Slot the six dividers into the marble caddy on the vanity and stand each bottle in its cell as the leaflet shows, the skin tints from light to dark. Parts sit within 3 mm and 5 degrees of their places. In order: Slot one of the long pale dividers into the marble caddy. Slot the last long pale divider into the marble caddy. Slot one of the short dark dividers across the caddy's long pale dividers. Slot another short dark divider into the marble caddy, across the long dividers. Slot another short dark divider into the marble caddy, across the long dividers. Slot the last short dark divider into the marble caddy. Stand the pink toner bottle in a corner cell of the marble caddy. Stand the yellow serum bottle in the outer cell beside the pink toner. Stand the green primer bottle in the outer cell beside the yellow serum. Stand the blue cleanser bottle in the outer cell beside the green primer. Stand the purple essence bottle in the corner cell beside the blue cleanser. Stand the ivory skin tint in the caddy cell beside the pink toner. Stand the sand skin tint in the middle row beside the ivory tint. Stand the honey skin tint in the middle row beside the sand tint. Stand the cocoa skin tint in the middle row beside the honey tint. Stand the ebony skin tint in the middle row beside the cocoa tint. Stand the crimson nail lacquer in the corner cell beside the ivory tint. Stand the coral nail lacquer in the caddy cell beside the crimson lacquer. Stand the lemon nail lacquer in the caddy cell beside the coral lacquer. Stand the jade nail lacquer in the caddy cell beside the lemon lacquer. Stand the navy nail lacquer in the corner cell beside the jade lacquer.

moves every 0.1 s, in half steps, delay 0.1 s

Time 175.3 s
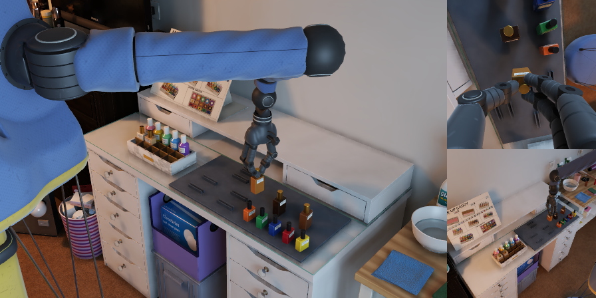C532 R518755628495600498413495452004t500485676i515513678m485510677e544616536

R409474561500534502500e487502567
R410480559500534502500i500490496e485508567
R410482559500534502500e483508573
R408486557500532502500
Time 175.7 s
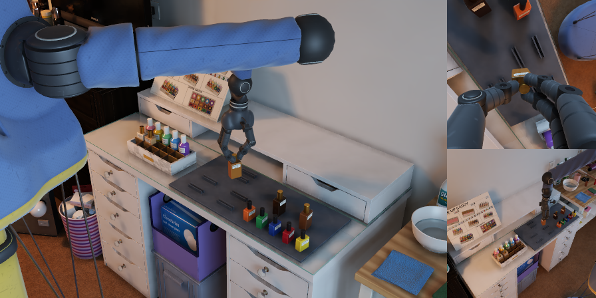C532 R499751642494600499403494476003t500486676i515513678m485509677e541616551

R407484561500532500500
R406490559500534500500
R408488559502534502500e470512575
R408488557502532502500
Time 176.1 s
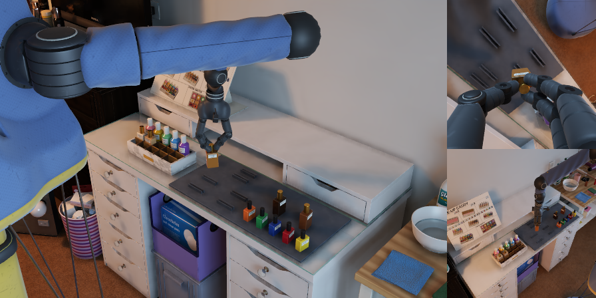C532 R479748656494600500400494502003t500486676i515513678m485509677e536619568

R408488557500532502500
R406490559500534502500
R408492559500534500500e454520578
R409494563502534500500e450514579
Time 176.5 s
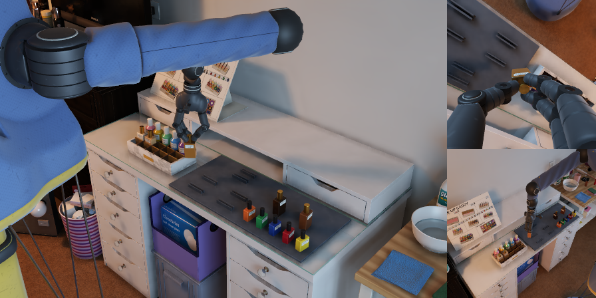C532 R459746669493600502404493527003t500486676i515513678m485509677e528622586

R413496566502532500500
R419500570502532500500
R424502577502534500500m500495498
R428510577502534500500
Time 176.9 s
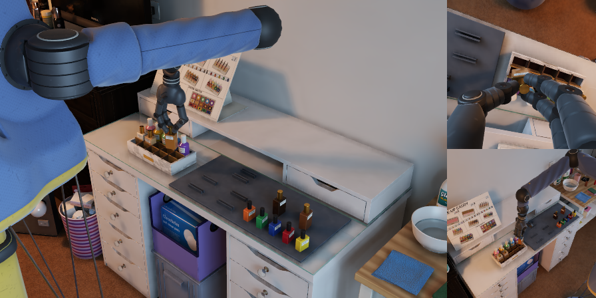C532 R441747685494600504414493551003t500486676i515513678m485509677e516626604

R434512574502530500500e437522564
R450516555502524500500
R466514537502516500500
R482512514
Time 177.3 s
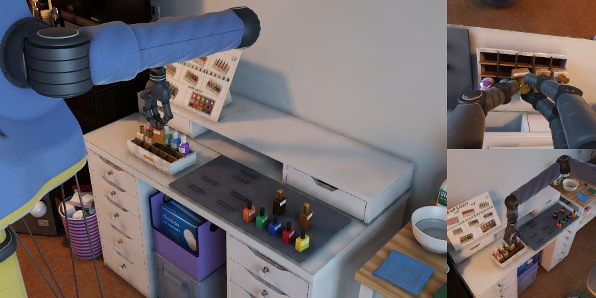C532 R429750700495600505427493568003t500486676i515513678m485509677e503631618

R494504503502502500500
hold
hold
hold
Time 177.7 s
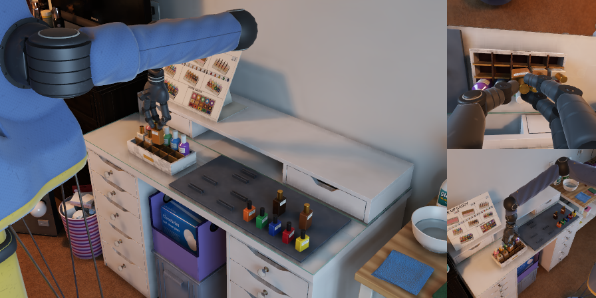C532 R428752701494600506428492569003t500486676i515513678m485509677e501633620

R496506500502516500500
R498516502504530500500
R498524500502522500500
R498530500
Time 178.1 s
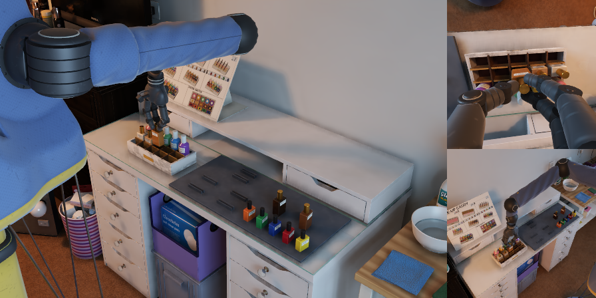C532 R428754702495600508438491578003t500486676i515513678m485510677e501636619

R498538500
R498540500e489522505
R498534498
R498524498
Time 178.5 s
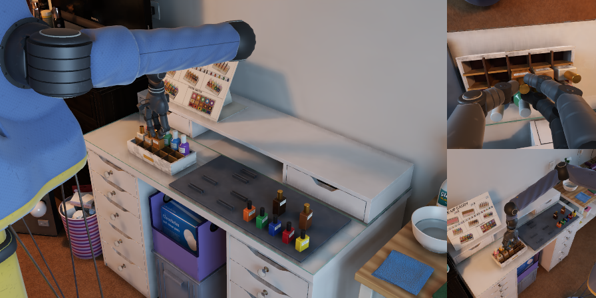C532 R427763702495600507439491579003t500486676i515513678m485510677e499641619

R498512498
R498502500
Ri500489496m500496499
hold
Rt500508497i500492497m500497499
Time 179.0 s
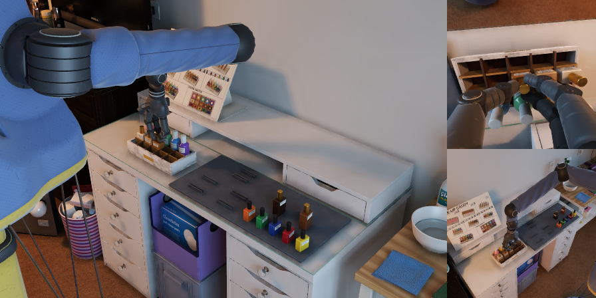C532 R428766702495600508439491579003t500486676i515513678m485510677e499643619

Rt500503499i500497499m500499499
R498500498t500499500i500501500m500501500
Rt500498500i500502500m500502500
Rt500497500i500503500m500503500
Rt500496500i500503500m500504500
Rt500497500i500503500
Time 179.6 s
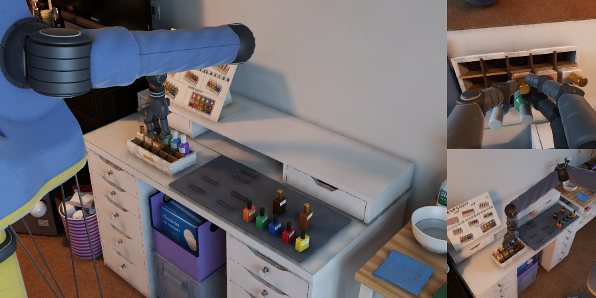C532 R428766702495600508439491579008t500483676i515516678m485512677e499643619

Rt500500499m500503500
R498494500t500501500m500502500
R498480500m500501500
R498464498i500501500m500502500
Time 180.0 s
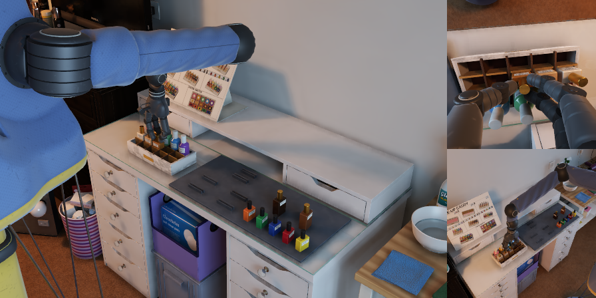C532 R428765702495600508439491579013t500482676i515518678m485515677e499643619

R503452488500496498500t500499501
R513446475500488498500m500502501
R532444457498480500500m500502501
R552448441498472500500t500499500e555456451
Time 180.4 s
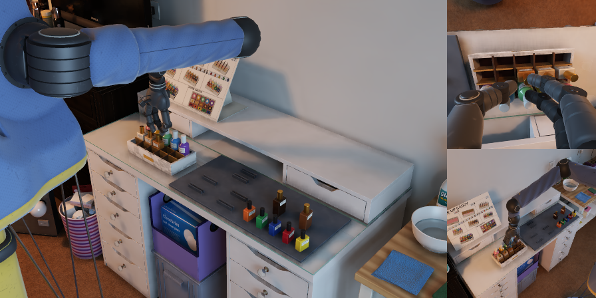C532 R430755698496600508434491575015t500481677i515519678m485517678e503637616

R567462434498468500500e562458438
R575474433498468500500e561470432
R579486433498468500500e560480426
R581492436498468500500e556478425
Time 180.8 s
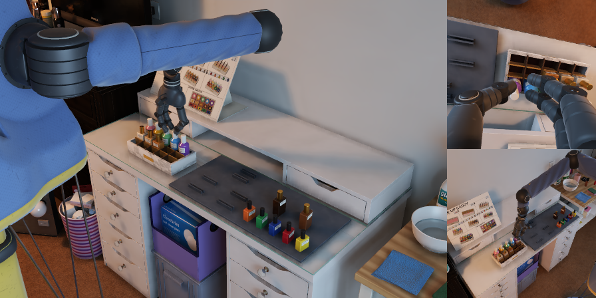C532 R446748683494600506418492557016t500480677i515519678m485518678e516628603

R583496438498468500500
R585498438498466500500
R583498438498466500500
R583500436498468498500e540486424
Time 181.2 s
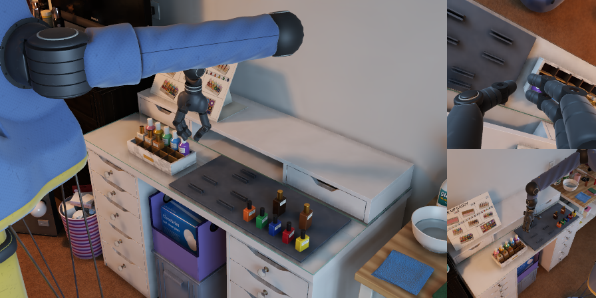C532 R465747669493600504406492534016t500480677i515519678m485518678e528624585

R583502436498468498500e536484425
R583502438498468498500e531482429
R583502438498468498500
R583500436498468500500
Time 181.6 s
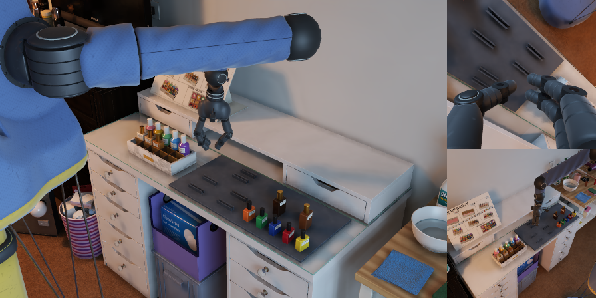C532 R483748654493600502401493510016t500480677i515519678m485518678e536620568

R581500436498468500500
R581500436500468498500e521486426
R581498436500468498500e519484428
R581498434498468498500e517488429
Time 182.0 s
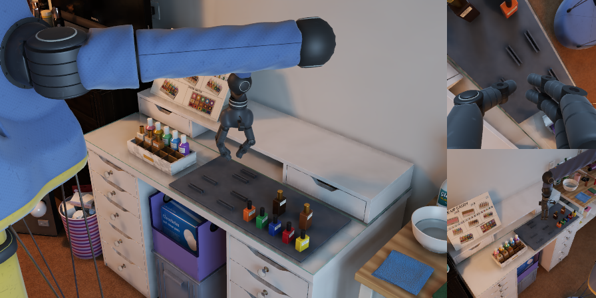C532 R502749640493600500401493485016t500480677i515519678m485518678e541617550

R579498433498468498500e515490429
R581498434500466498500e511488429
R581496432500468498500
R579498433498468498500
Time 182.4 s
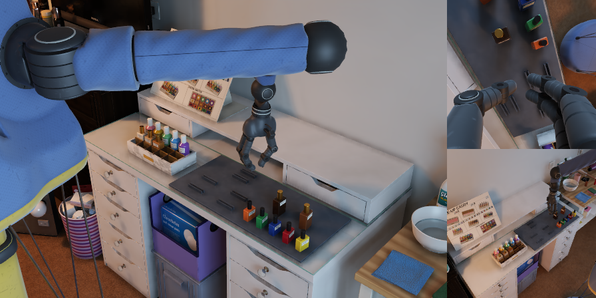C532 R520749625494600498408494460016t500480677i515519678m485518678e544614533

R577500431498468498500
R577502431500468498500
R577504431500468498500e500498444
R577508433500468498500e499498448
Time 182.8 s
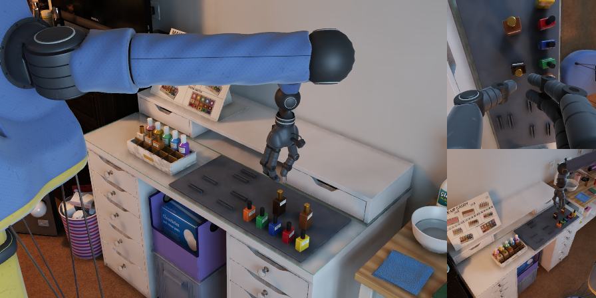C532 R538750609495600497421494439016t500480677i515519678m485518678e545613517

R575514437500468498500e498502456
R566520440500470498500e498516456
R551520457500476498500e499528466
R531520469500484498500
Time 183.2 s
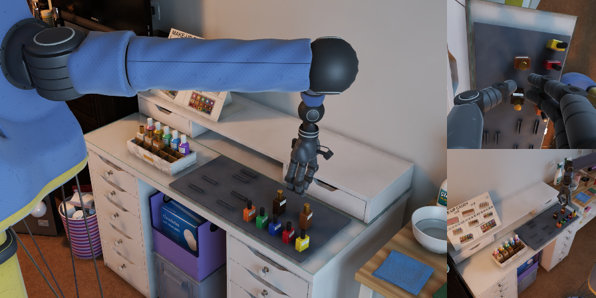C532 R554754595496600496437494422016t500480677i515519678m485518678e544613506

R516510485
hold
R496496500
hold
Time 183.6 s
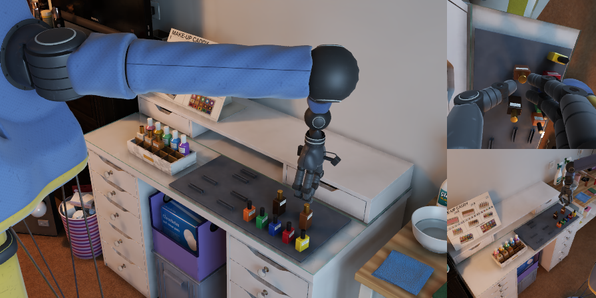C532 R557757593496600496441495419016t500480677i515519678m485518678e544616503

R498500498t500497500i500502500m500503500
R498516500
R498532500500502500500t500498500
R498538500
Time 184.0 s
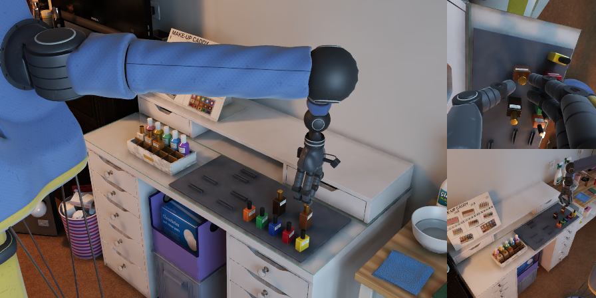C532 R557760592497600496441495419020t500478677i515520678m485520678e544617503

R496536500
R496526500500500498500
R496514498
hold
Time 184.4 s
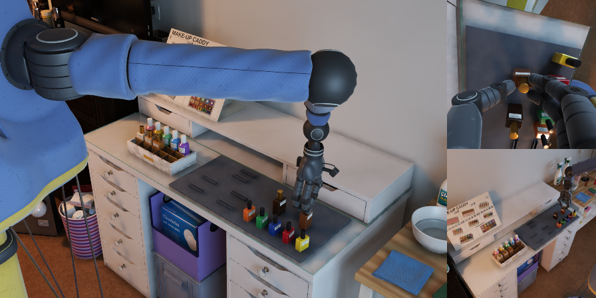C532 R557767592497600496441495420021t500478677i515521678m485521678e544620506

hold
R498496500
hold
Rt500504500i500495500m500496500
Rt500505500i500494500m500495500
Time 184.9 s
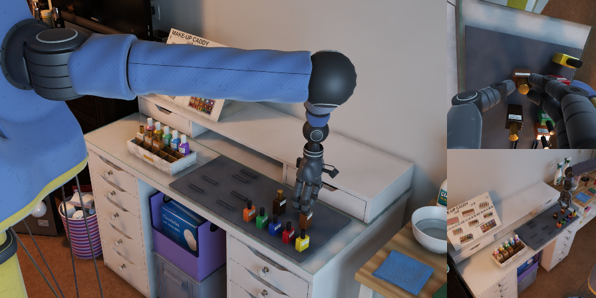C532 R557768592497600496441495420021t500478677i515521678m485521678e544621506

Rt500505500i500494500m500495500
Rt500505500i500494500m500495500
Rt500505500i500494500m500495500
Rt500501500i500498499m500495500
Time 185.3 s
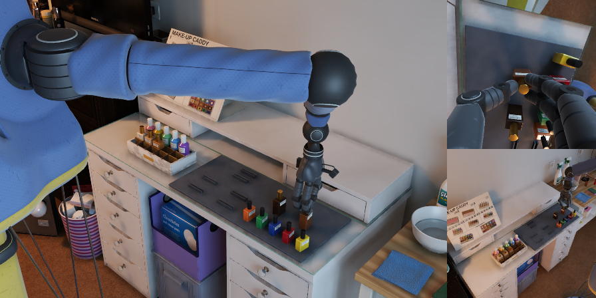C532 R557768592497600496441495420009t500483677i515514679m485515678e544621506

Rm500494500
Rt500504498i500495498m500498499
Rt500509497i500492498m500497498
Rt500511496i500491497m500496497
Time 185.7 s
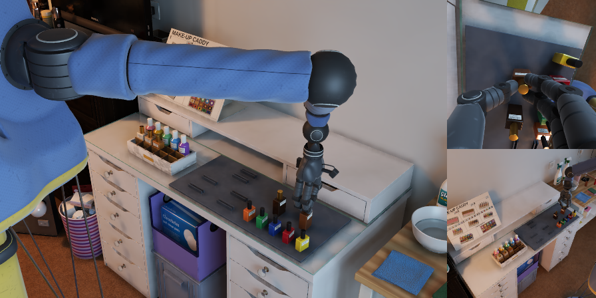C532 R557768592497600496441495420007t500484677i515513678m485512679e544621506

R498492500
R496476502500502500500m500494498
R492454503500504500500t500508497
R479432512500512500500
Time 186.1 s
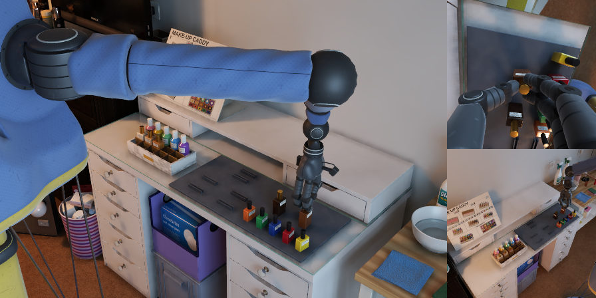C532 R557765593497600496440495420004t500486677i515513679m485512678e544620505

R464418523500520500500i500491497
R448418535498524500500t500510496m500493497e501474514
R435428548498528502500t500511495i500490496m500492497e503474530
R426440557498532502500t500512495i500489496e504482541
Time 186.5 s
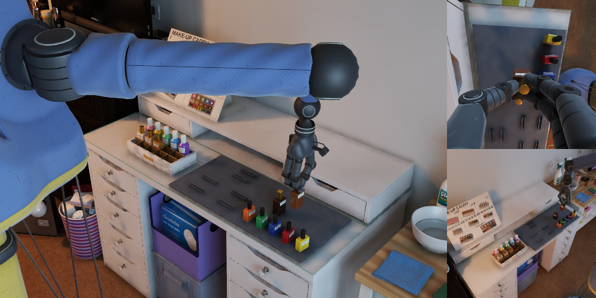C532 R549748599497600497428496431004t500485677i515512679m485512678e544615504

R420452558498532502500e503486547
R416460560500530502500
R414466558500530502500
R412470560500530502500
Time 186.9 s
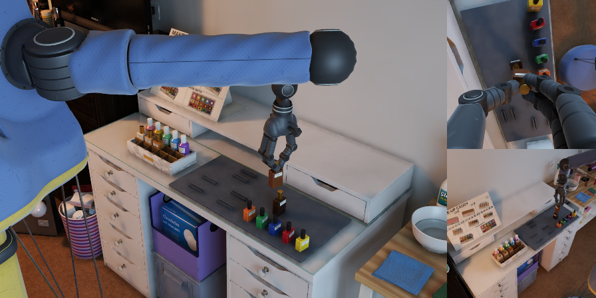C532 R532739612496600498414495450004t500486676i515512679m485512678e545612513

R412478560500530502500e497496568
R411482562500532502500
R411484562500532502500
R410490559500530502500
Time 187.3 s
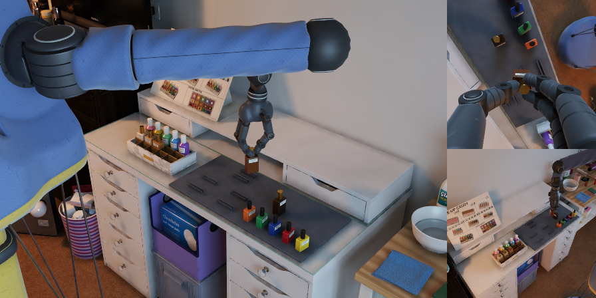C532 R513735626495600498404494472004t500486676i515512679m485512678e544610528

R410492559500530502500e488508575
R410496559500530500500e486508579
R410500559500530500500e482510583
R410504559502530502500e480516576
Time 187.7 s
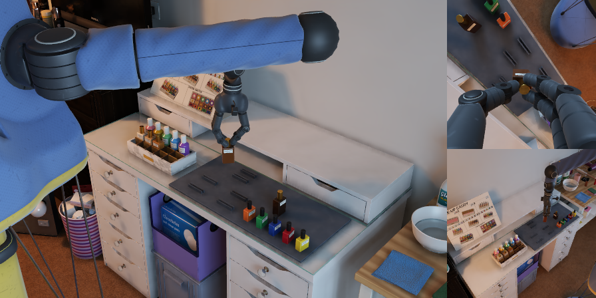C532 R493734640494600499400494495004t500486676i515512679m485512678e542612546

R411508562502530502500e478518578
R411514562500530500500
R413514564502532500500
R415516562502532502500
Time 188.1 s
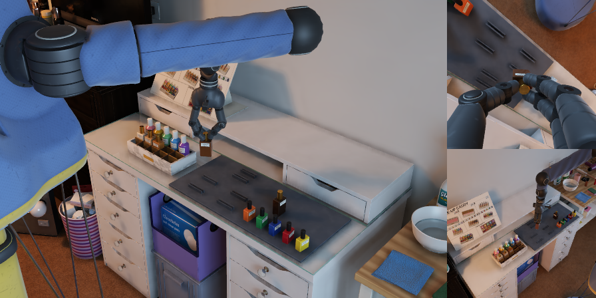C532 R474737654494600501402494519004t500486676i515512679m485512678e536615566

R419512564502530502500e462524581
R419516568502530500500e455520586
R420514572502530500500
R424514573502530500500
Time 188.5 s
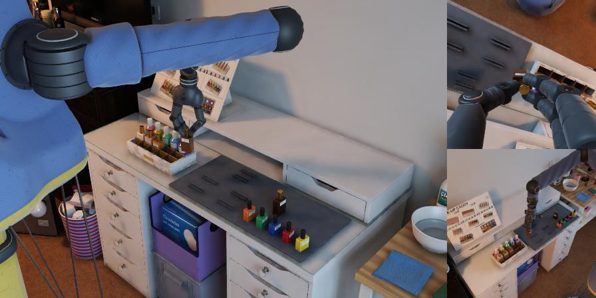C532 R457741670494600503409493542004t500486676i515512679m485512678e528621586

R426518573502530500500
R431524571502530500500
R437526566502528500500e445528565
R453528548502522500500e459526544
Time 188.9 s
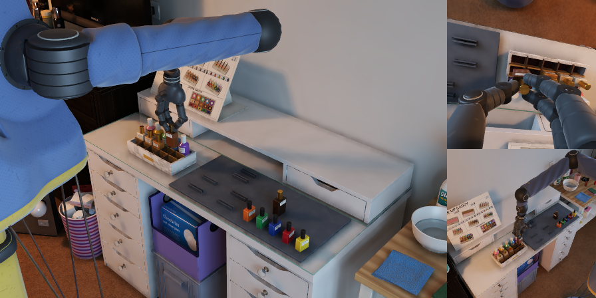C532 R442747687494600504422493562004t500486676i515512679m485512678e516628603

R469526529502514500500
R485518513502506500500
R496506504
hold
